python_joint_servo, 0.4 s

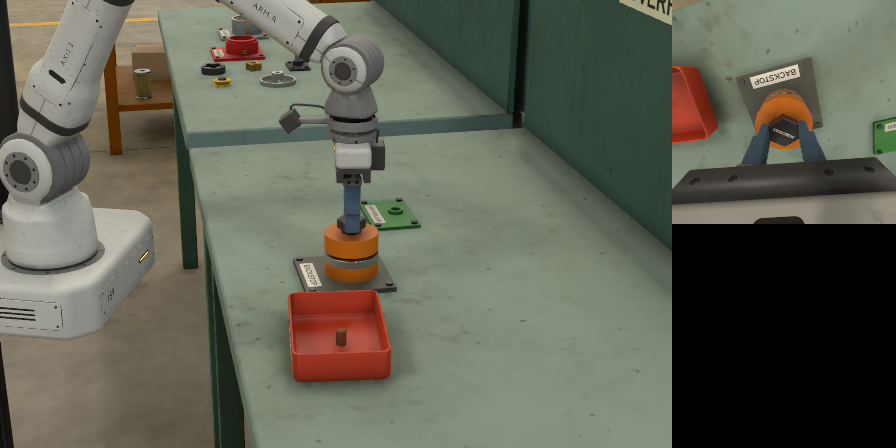R joints 12 22 98 0 60 -23, 572 -107 90, 0 0 -100, -20 98 0, 34. Torso joints 391. Camera 815 -1568 680, -17 91 -37, 98 18 0
arm.servo_j([0.205, 0.384, 1.717, -0.003, 1.043, -0.406])
arm.gripper.move(0.034)
torso.move(0.391)

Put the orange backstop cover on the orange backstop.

arm.servo_j([0.208, 0.379, 1.729, 0.001, 1.027, 0.488])
arm.gripper.move(0.000)
